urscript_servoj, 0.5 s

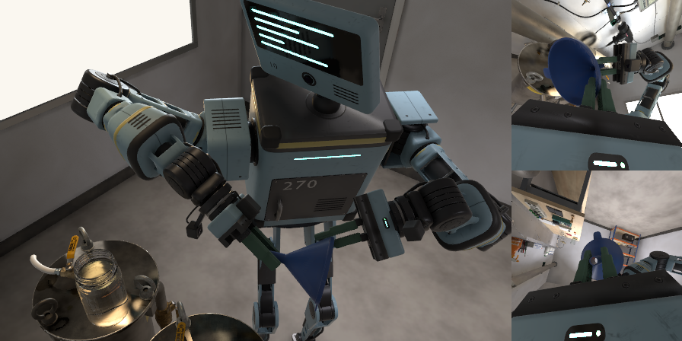R joints 2 125 30 118 -39 27 130, 483 -202 285, 55 64 -54, -83 35 -43, 17. L joints 100 12 -50 88 -77 60 23, 480 -117 317, -2 -95 -32, -73 -21 65, 7. Torso joints 471. Camera 952 -318 854, -78 13 -61, 14 99 3
servoj([0.0354, 2.1828, 0.5297, 2.0677, -0.6786, 0.4689, 2.2658]) # right
rq_move(215) # right
servoj([1.7411, 0.2114, -0.8678, 1.5350, -1.3493, 1.0520, 0.4037]) # left
rq_move(239) # left
set_torso([0.471])

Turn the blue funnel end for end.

servoj([0.0379, 2.1815, 0.5290, 2.0679, -0.6782, 0.4711, 2.2658]) # right
rq_move(155) # right
rq_move(246) # left
